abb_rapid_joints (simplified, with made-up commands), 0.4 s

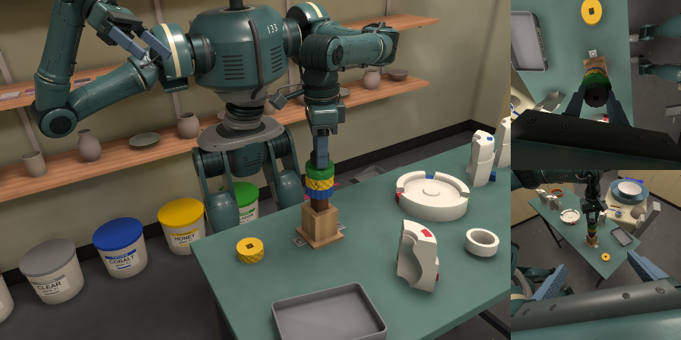R joints 36 70 35 131 -60 103 -3, 284 -288 417, 56 54 -63, 80 -55 24, 110. L joints 92 2 -80 66 -92 100 129, 512 -33 204, 0 -1 -100, -92 40 -1, 37. Torso joints 450. Base. Camera 1102 -405 580, -81 31 -50, 40 91 -8
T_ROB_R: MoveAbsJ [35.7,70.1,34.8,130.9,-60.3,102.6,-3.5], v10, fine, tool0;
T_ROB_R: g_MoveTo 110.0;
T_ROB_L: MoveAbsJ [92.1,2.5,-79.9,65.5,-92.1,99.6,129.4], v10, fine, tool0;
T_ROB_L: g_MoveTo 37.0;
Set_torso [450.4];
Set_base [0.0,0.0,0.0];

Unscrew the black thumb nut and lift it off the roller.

T_ROB_R: MoveAbsJ [35.8,70.5,34.5,130.7,-60.2,102.4,-3.6], v10, fine, tool0;
T_ROB_L: MoveAbsJ [91.5,2.2,-78.7,65.2,-93.3,100.6,164.1], v20, fine, tool0;
T_ROB_L: g_MoveTo 30.6;
Set_torso [449.2];
Set_base [-0.2,-0.2,0.0];
